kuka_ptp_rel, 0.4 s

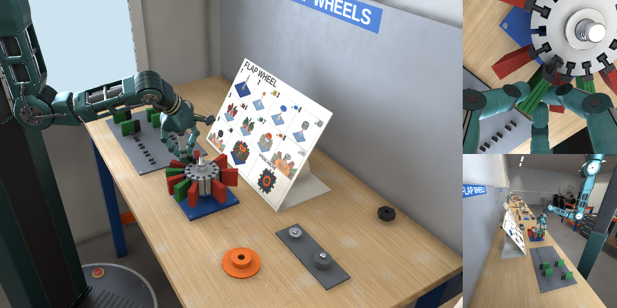R joints -27 -6 112 27 -71 141, 345 198 107, 2 6 -100, -41 -91 -6, 12, tips 0 -20 153, 9 5 151, -10 6 151. Torso joints 832. Base. Camera 833 -650 765, -31 77 -56, 93 37 0

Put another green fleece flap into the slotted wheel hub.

PTP_REL {A1 11.52, A2 3.71, A3 -4.34, A4 14.06, A5 -23.47, A6 -31.85}
GRIP(0.0)
